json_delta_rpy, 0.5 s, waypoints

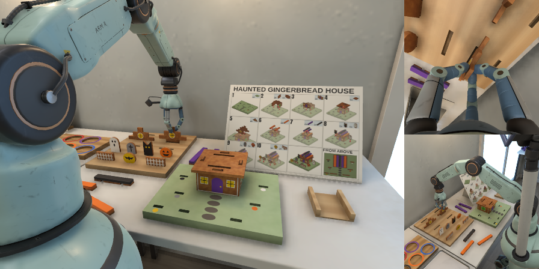R 595 58 77, -8 0 -100, 100 0 -8, 6, tips 0 -14 146, 7 6 144, -8 6 144. Base. Camera -217 -312 373, 90 26 -34, 27 -96 -2

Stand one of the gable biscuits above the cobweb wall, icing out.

{"arm": {"position": {"x": -50.4, "y": -57.5, "z": 38.1}, "rotation": {"roll": -0.4, "pitch": -0.4, "yaw": -38.4}, "grip": 0.00, "thumb": {"thumb_x": 0.0, "thumb_y": 5.8, "thumb_z": -2.4}, "index": {"index_x": -3.5, "index_y": -4.4, "index_z": -2.6}, "middle": {"middle_x": 3.8, "middle_y": -4.0, "middle_z": -2.0}}}
